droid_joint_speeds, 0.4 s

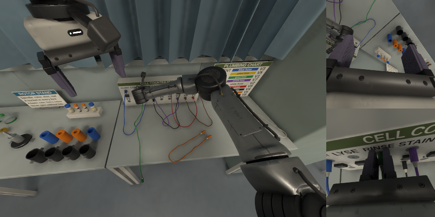R joints 101 33 -121 80 38 -68 -76, 737 -323 161, 72 -50 -48, -57 -82 0, 12. L joints 137 -1 -106 64 139 -98 62, 471 -76 478, 0 0 -100, 0 100 0, 94. Torso joints 258. Base. Camera 220 -51 606, 51 -44 -74, -65 -76 0

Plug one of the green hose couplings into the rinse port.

[0.00, 0.01, 0.00, 0.01, 0.00, 0.00, 0.00, 0.73, 0.00, 0.00, 0.00, 0.00, 0.00, 0.00, 0.00, 0.00, 0.000, 0.000, 0.000, 0.000]
